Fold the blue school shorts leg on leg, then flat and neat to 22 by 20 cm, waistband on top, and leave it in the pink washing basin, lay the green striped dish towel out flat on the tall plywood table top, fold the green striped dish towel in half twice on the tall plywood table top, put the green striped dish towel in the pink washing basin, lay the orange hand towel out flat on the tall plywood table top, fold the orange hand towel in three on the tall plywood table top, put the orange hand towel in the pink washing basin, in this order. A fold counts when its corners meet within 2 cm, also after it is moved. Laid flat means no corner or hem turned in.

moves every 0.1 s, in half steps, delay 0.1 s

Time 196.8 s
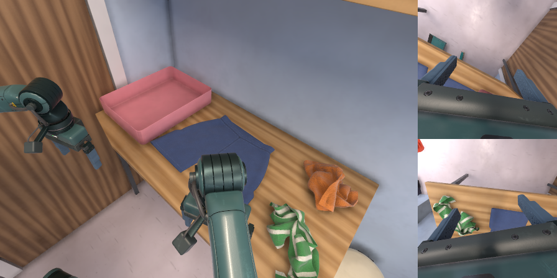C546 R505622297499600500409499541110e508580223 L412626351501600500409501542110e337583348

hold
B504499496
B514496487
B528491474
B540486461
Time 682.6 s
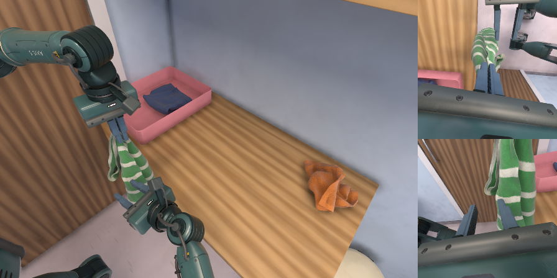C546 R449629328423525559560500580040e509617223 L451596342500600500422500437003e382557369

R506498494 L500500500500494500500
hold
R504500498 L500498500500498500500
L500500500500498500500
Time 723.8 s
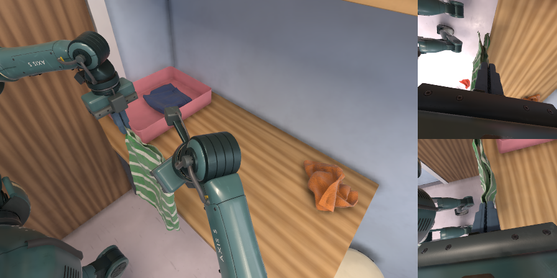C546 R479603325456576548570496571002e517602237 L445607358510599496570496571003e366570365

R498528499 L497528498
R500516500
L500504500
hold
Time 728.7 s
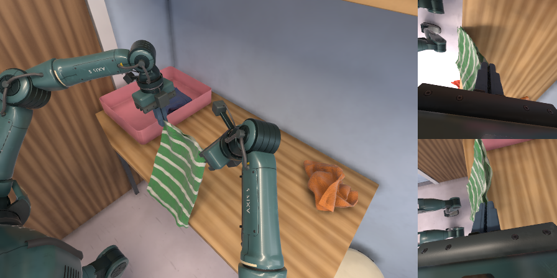C546 R503615349458576548570494571002e515606256 L469619382511599497570494571003e391580368

R532522533504500498500 L530524532
R532524533 L530524532504500498500
R532524533502500497500 L531526530504500498500
R530528532505500496500 L531528530505500496500
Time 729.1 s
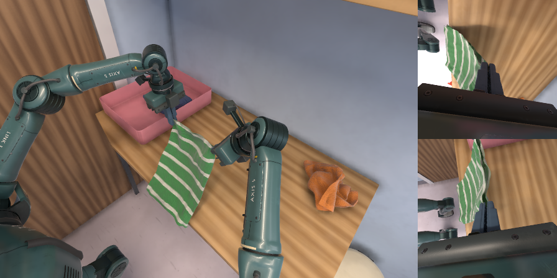C546 R509620355459576550570491571002e514608262 L475624388513599499570491571003e397585368

R528528531506500494500 L529528529506500494500
R529530529506502494500 L527530528506500494500
R528530531506500494500 L527530528506500494500
R527534528506500494500 L527534528506500494500
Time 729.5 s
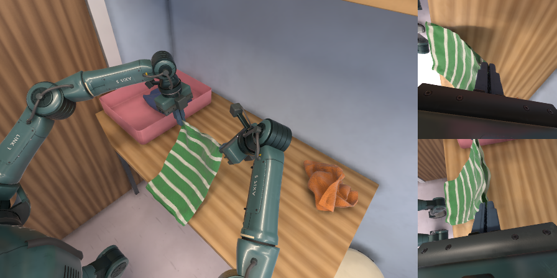C546 R515626362462576553569486571002e513611267 L481630394517598503570486570003e402590368

R527534528506500494500 L526534527506500494500
R527534528508500495500 L524534526507500492500
R526534527508500495500 L524534526507500492500
R526534527507502492500 L526534527509500493500
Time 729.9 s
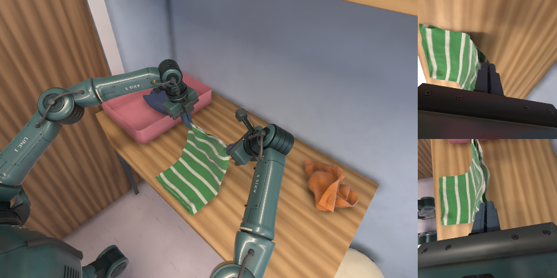C546 R521634368465575556569480570002e511615271 L487638400522597507569480570003e405595369

R526534527508502491500 L525536524510500492500
R525536529511500490500 L525536524510500492500
R524536526511500490500 L522536525508500491500
R523534523510500492500 L522534522508500491500
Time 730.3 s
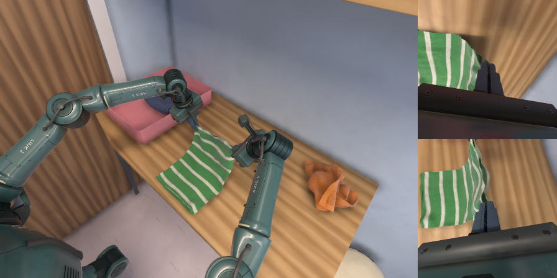C546 R527642373470573561567471568002e510618274 L492645405527595513567471568003e407599370

R520530521509500493500 L518530520510500492500
R516526519506500494500 L516526516509500493500
R515522514506500494500 L513522513506500494500
R510518511505500496500 L510516511503500495500
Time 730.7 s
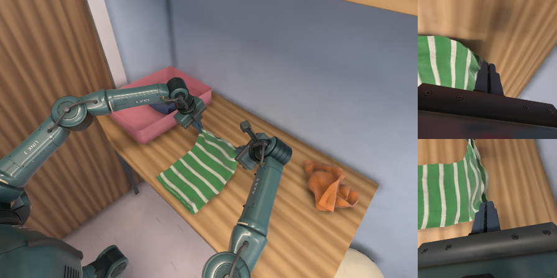C546 R530647377473571565566464566002e509622277 L496651409532593518566464566003e408602371

R508514507504500498500 L507510509502500497500
L504506505
hold
hold
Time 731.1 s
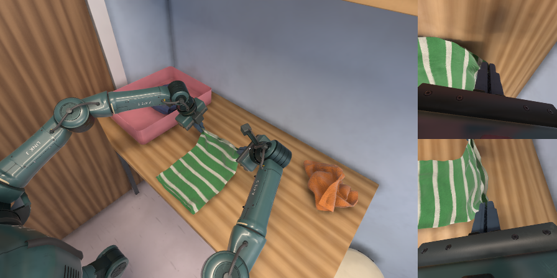C546 R531649378474571566565463566002e509623277 L497653410534592519565463566003e408603372

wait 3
L498500499
hold
L500500500
hold
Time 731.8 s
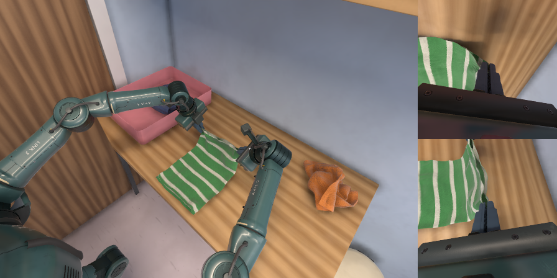C546 R531649378474571566565463566002e509623277 L497653410534592519565463566003e408603372

hold
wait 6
R495496497 L496496495e492484498
R490492489 L488492488e483476501
R482486480 L482484483
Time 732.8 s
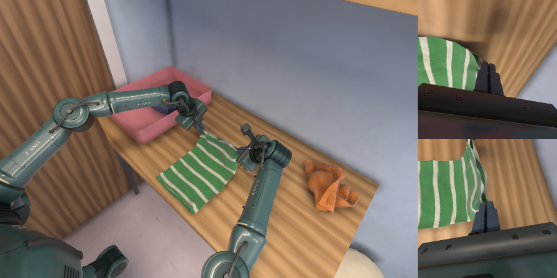C546 R531649377474571566565463566002e510623275 L496652409533592519565463566003e407600372

R476484474 L477484477
R470482468e526488448 L473482472
R467484466498500499500 L469484470
R468488464 L469488470e460474509
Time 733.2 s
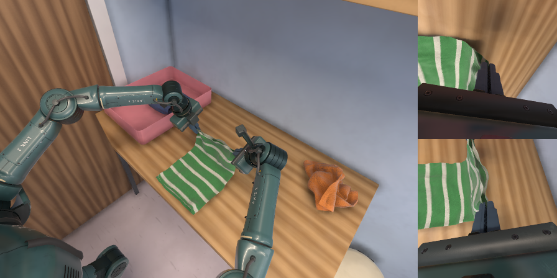C546 R525645372474571566565462566002e516621265 L491649404534592519565463566003e399593373

R467494466 L469492470501500498500e460484513
R468498464501498498500 L471496466e458486512
R465500465504498498500 L471498466502502497500
R466506463505500496500 L470504468503502495500
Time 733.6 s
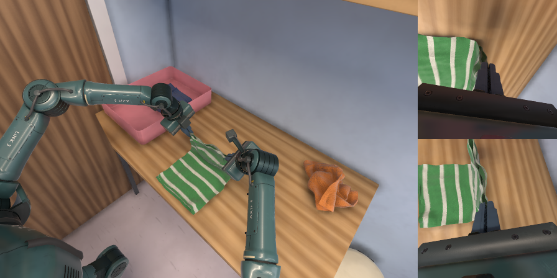C546 R518644364475571566565462566002e519621255 L484647397535592520565461566003e390590375

R466510463505500496500 L469508470501502494500
R465512465505500496500 L469510470501502494500
R467514466505500496500 L471512471501500494500
R468516467505500496500 L472512469502500492500
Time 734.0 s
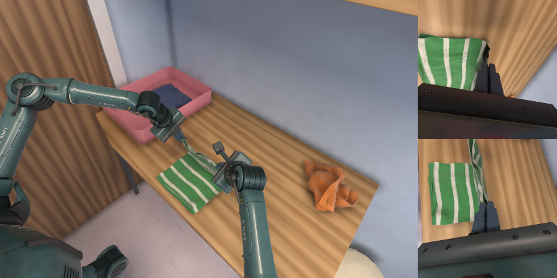C546 R511646357478569569563457564002e521622244 L478649391539590521564457564003e382586376

R470518468506500494500 L474514470504502493500
R471522471506498494500 L473520475504502493500e469496505
R473526472506498494500 L475524476505502491500e469508512
R476530474506500494500 L477526477505502491500e471518518
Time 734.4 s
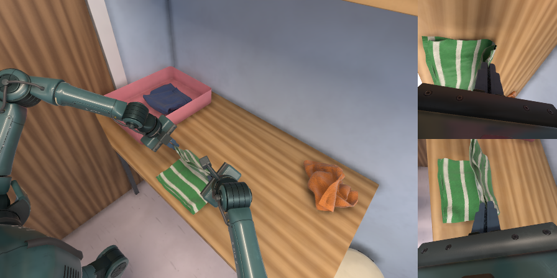C546 R504650350480567571561452563003e522624236 L472653385544587523561452562003e375585377

R477530477506500494500 L481524477504502493500e477524519
R482524483505500496500 L487520483e484522516
R488516488 L490514489502500497500e488516512
R494508494501500498500 L496508495
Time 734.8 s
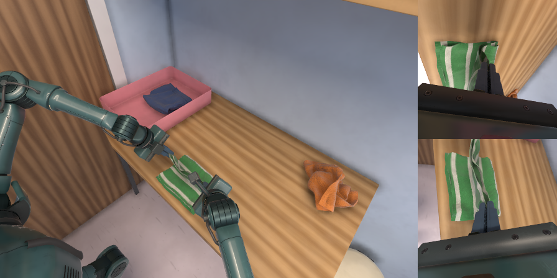C546 R500655346482565574560447561003e522626231 L469657381548584525560447560003e371590381

hold
L500500500
hold
R500500500
hold
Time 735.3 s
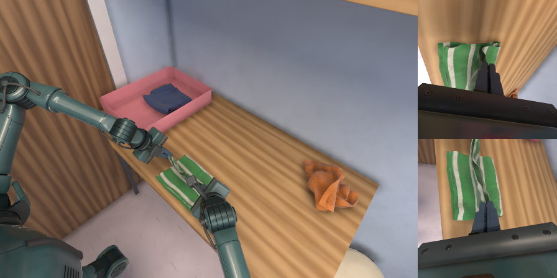C546 R499656346483565574559447560003e522626231 L468658381549583526559447560003e371590381

hold
L501500503
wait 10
R499504497501500498500 L497504498501500498500
R496508495 L496506495502500497500e493512508
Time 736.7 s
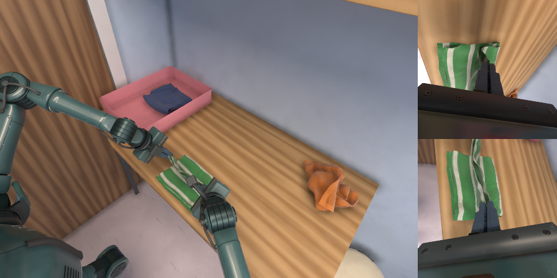C546 R499656345483565574559446560003e522626231 L468658381549583526559446560003e371590381

R493512491504500498500 L492510493503500495500e491518511
R490516489505500496500 L491512492505500496500e490520513
R485520486506500494500 L489516487506502494500e488528516
R485524486507500492500 L488520486507502492500e485556526
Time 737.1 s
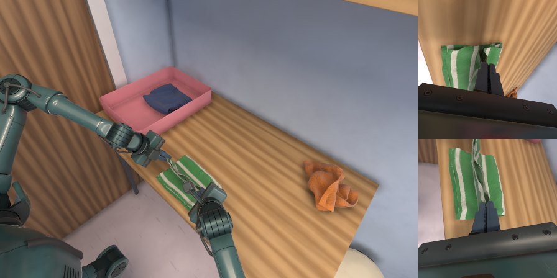C546 R497660343485563576557443559003e522627228 L466661379552581528558442558003e368595384

R485526486509500493500 L488522486507500492500e482594538
R488528486509500493500 L488522488507500492500e482610538
R488526486509500493500 L489522491507500492500e486602527
R487528487507500492500 L489524491507500492500e487592518
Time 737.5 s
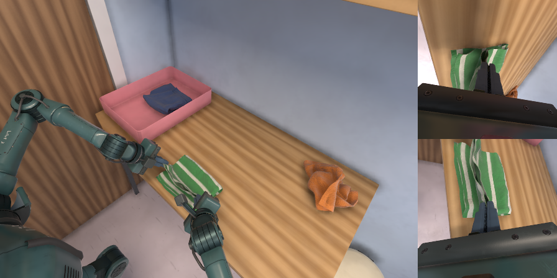C546 R494665340488559580554437555003e521630224 L463666376556576532555437555003e365615391

R488530488507500492500 L491524492507500492500e492584509
R490530489507500492500 L491524492507500492500e490570505
R492526490506500494500e497514493 L493522491507500492500e495558501
R492520493505500496500 L494518494506500494500e494548499
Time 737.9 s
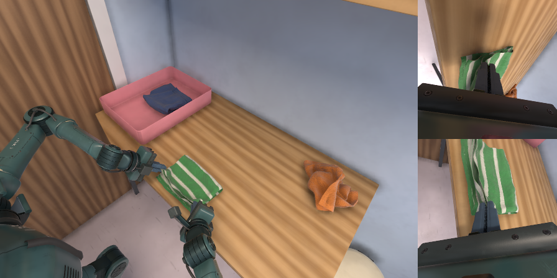C546 R492671338491556582551432552003e521634222 L462671375560572536551431552003e363630392

R496516495505500496500 L496514495505500496500e499534497
R496512495 L497510498e499524497
R499508497 L499506497501500498500e501512498
R500502500
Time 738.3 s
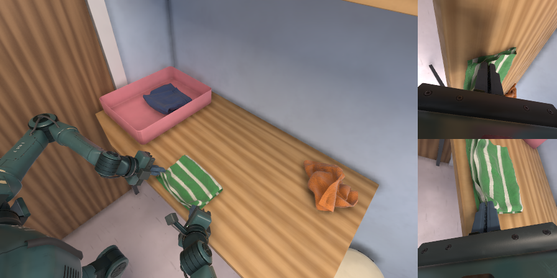C546 R491674337492555583550430551003e521636221 L461673374561569537549429550003e362636392

hold
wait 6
L498500499
R499500497 Le498512499
R500500496503500499500 L497500498497500501500
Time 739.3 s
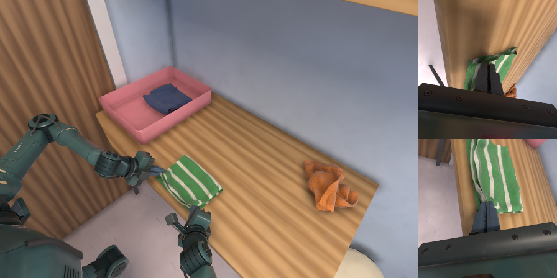C546 R491674337492555583550430551003e521636221 L461673374562569537549429550003e362636392

R501500494503500499510 L496500495496502502510e497516498
R500500496500500500505 L498498499499502502505
R501498498500500500506 L500500500500500500506
R503498502 L502496504500500500497
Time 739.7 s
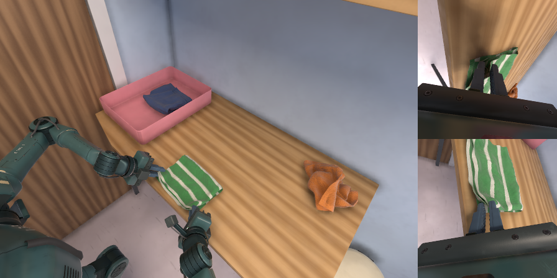C546 R491674336492554584549429550007e520636219 L460673374561571536550430551010e361638392

R504496505500500500510 L505494503500500500508
R504494505 L506494506
R504494505500500500507 L504494505500500500515
R505494503 L502494504
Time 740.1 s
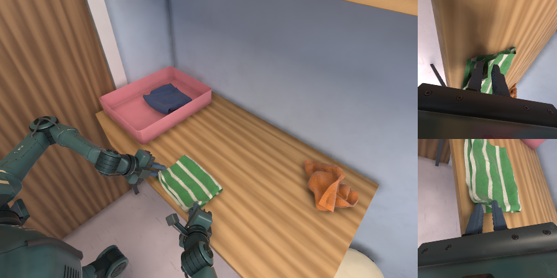C546 R492673337492554584549429550024e521635220 L461671374561571536550430551024e362638392

R502494504 L503496502
R500496500499500502500 L500496500497502501500
R500498496496500502503 L497496498496502500504
R501498491 L493498496496502500500
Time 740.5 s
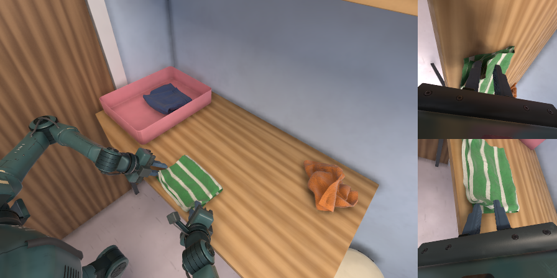C546 R492672337492555583550430551027e521634220 L461670375561571534551431552028e361637392

R500498488499500502500 L492500490496502500500
R499500486498500503500 L490498489495502501500
R500498484496500502503 L487498490495502501500
R500498484496500502500 L487498490495504501500
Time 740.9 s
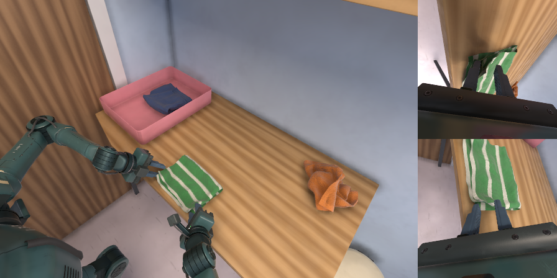C546 R493672334491556582551432552030e520633217 L459670373562573531552433553028e359637392

R500498484496500502500 L486498489495504501503
R500498484498500503500 L487496490495502501500
R500496484497500505500 L487496490493502503500
R500494484495500504500 L486494492493502503500
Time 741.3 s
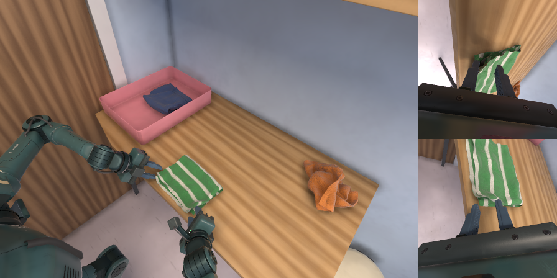C546 R493671330489557581553434553030e519632214 L456670370561575526554436555031e356636392

R500492484495500504500 L485492491495502504500
R499492483496500502500 L485492491495500504500
R500492484496500502500 L486492492493500503500
R500494488 L490494494
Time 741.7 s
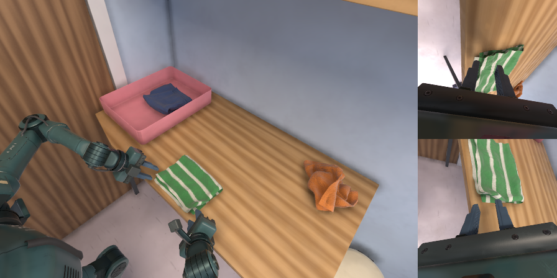C546 R493669327488559579555437555030e519631211 L453668369559577523556440557031e354635392

R500496493499498502500 L491496495497502501500
R500498496
hold
hold
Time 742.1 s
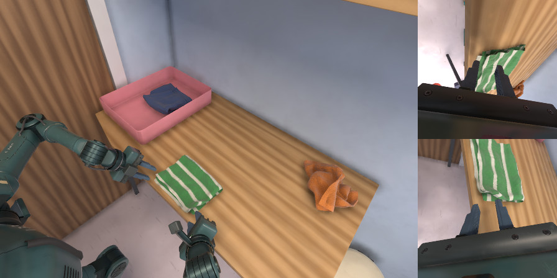C546 R493669326487560579555438556030e518630210 L452667368559578521557441557031e353635391

hold
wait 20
R501494505493504500497 L503498502497498505497
R500488512486506501500 L507494504494498510492
R499480521476510502493 L509492508492496516500e533480503
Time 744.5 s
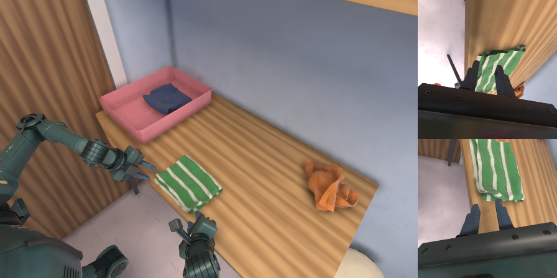C546 R493667327488563576556441558027e519629213 L453667368556580520558444559023e355634392

R498478527468512502490 L513492510489496522495e539476505
R499480529465514500500 L514494511487496525500
R499486529464514502495 L514496511487494525495
R498490531464512502500 L516496512487494525500
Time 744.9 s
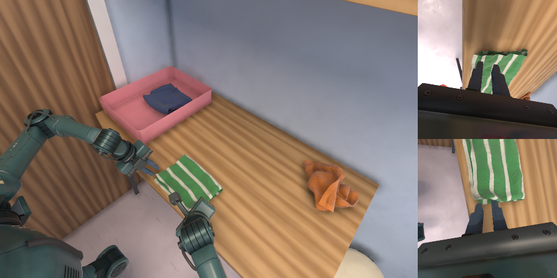C546 R492663333494580560563457565012e522622230 L455665370541590515564460565013e365630392

R498498531464510502497e493458589 L516500512487496525496
R499508529462508501500e488466591 L517504510488498523500
R500510531462506501500e482476592 L515506509488498523500
R500518531462506501500e478486592 L517510510488498523500
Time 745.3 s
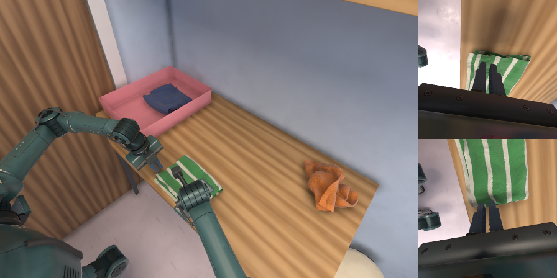C546 R492664340495593536567477570008e519615249 L459666373524597507568478570007e375628391

R500522531464506502492e475490585 L517512510488498523493
R499522525471504501500 L514510508491498518500
R501518517481504500500 L510508506495498513500
R502510508491502499500
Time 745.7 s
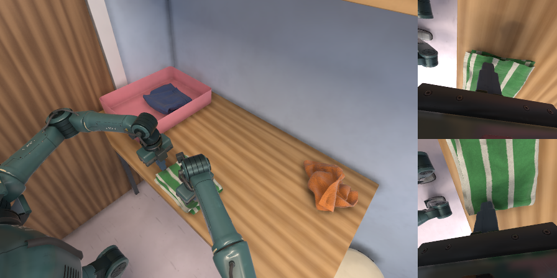C546 R492669345495599515570493571000e515614264 L462668374510599500570493571000e383627389

L502502501
hold
hold
R500504500 L500502500
R498508499 L500506500
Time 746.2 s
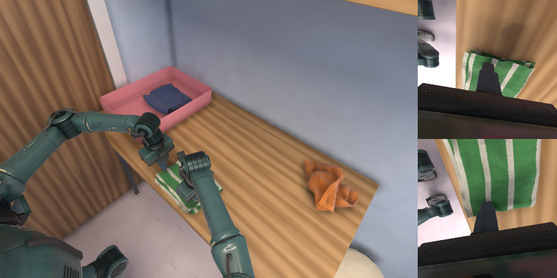C546 R492669345495599514570493571000e514614265 L462668374510600500570493572000e384627389

R499514497 L500510500
R503516495 L498514499
R504516493 L498514499
R504516493 L498514499
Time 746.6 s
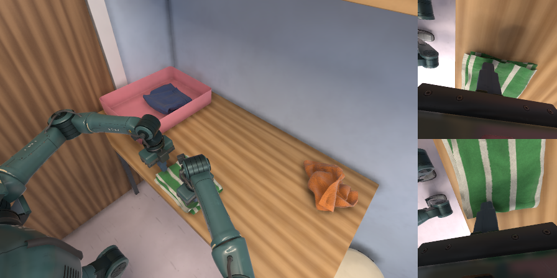C546 R492672344495599514570493571000e515616264 L462671374510600500569493572000e383629389

R504514493 L500512500
R506514494 L500510500
R508512491 L497510501
R509510489 L497510501
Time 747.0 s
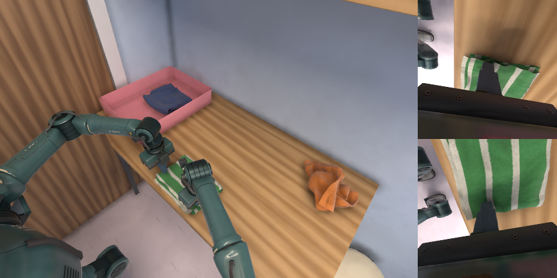C546 R494675343495599514570493571000e516617262 L462673374510600500570493572000e383630389

R508508491 L498508499
R508506495 L500506500
R504502498
R501500498
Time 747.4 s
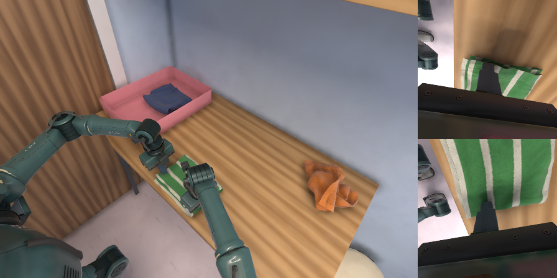C546 R495676341495599514570493571000e517618261 L461675374510600500570493572000e383630390

hold
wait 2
R500502500 L500502500
R500504500
R500506500 L500504500
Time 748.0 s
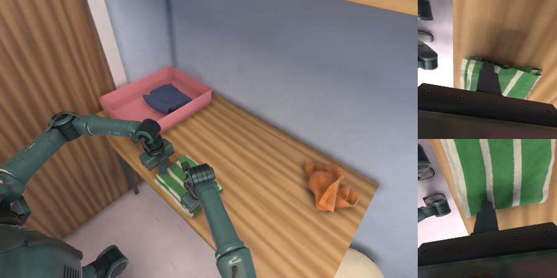C546 R495677341495599514570493571000e517618261 L461675374510600500569493572000e383631390

R499506502 L500506500
R499506502 L500506500
R499506502 L500504500
R500506500 L500504500
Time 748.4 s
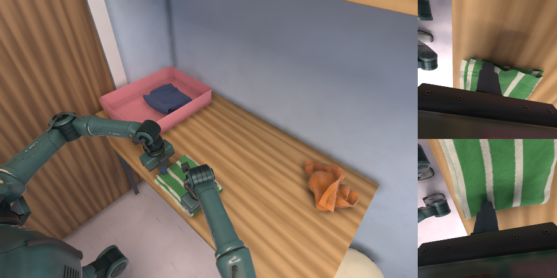C546 R495678341495599514570493571000e517619261 L461676374510600500569493572000e383631390

R500506500 L500506500
L500506500
R499506502
hold
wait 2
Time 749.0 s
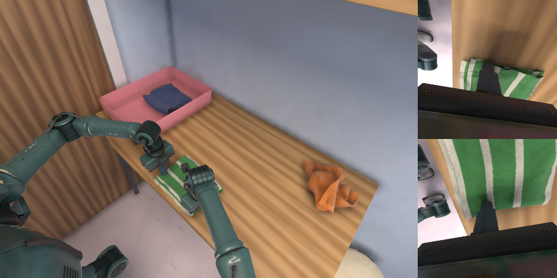C546 R495678341495599514570493571000e517619261 L461676374510599500569493572000e383631390

R500506500
R498506496 L498506496
R494504494 L495504492
R492504490 L490504489
R488506488 L487504487
R488506486 L485506486
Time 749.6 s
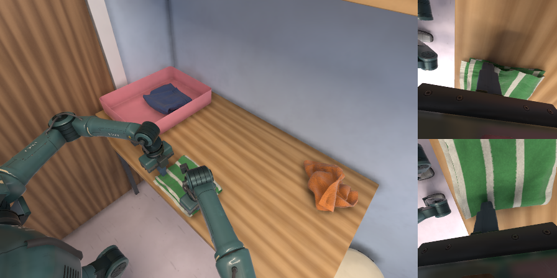C546 R494678340495599515570493571000e517619260 L460676373510599500569493572000e381631390

R486506485 L486506485
R487506483 L484506484
R486506485 L482506483
R486506485 L482506483
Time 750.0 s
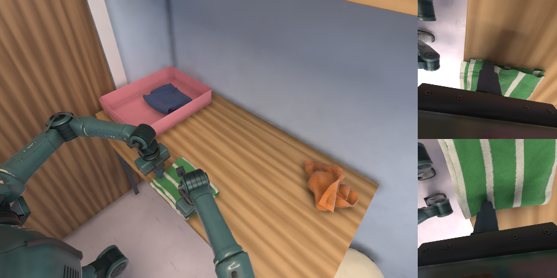C546 R491678337495599515570493571000e518619258 L457676370510599500569492572000e379632390

R486506485 L484506484
R487506483 L484506484
R487506483 L484506484
R488506486 L486506485
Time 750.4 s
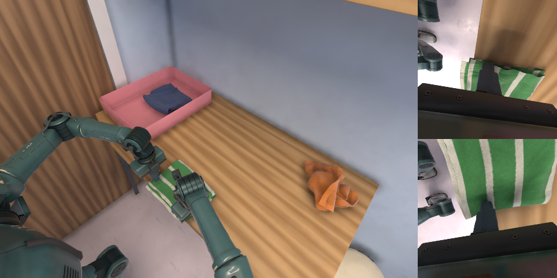C546 R488678334495599515570493571000e518618256 L454676367510599501569492572000e377632391

R488506488 L488506488
R492506490 L491506492
R495506492 L492506493
hold
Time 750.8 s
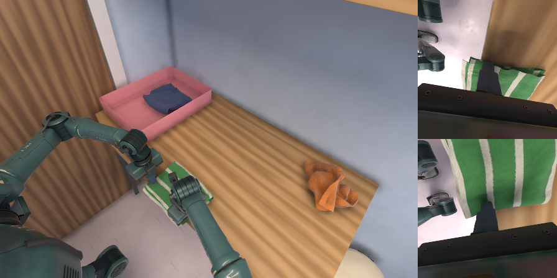C546 R486678332495599515570493571000e518618256 L452676365510599500569492572000e376632391

hold
hold
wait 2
R501492498 L500492500
R499478497502500501512 L500480500500502500512
